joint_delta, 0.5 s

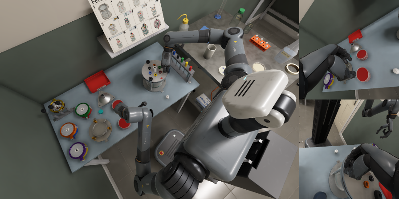R joints 52 78 -65 92 126 -77 -98, 490 -323 183, 1 0 -100, -40 92 0, 18, tips 15 29 122, 25 62 124, 6 64 124, -14 43 57. L joints 9 27 -34 133 2 -97 45, 474 131 245, 1 1 -100, -100 -3 -1, 37, tips 17 -20 124, 26 -73 125, 6 -73 125, -13 -40 66. Torso joints 781. Base. Camera 180 229 1043, 27 -30 -92, -77 -64 -2

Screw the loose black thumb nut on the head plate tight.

R502498503501497488485503t500499500i500501500m500501500r500500500 L500500500500500500500501t500500500i500500500m500500500r500500500 B500500500
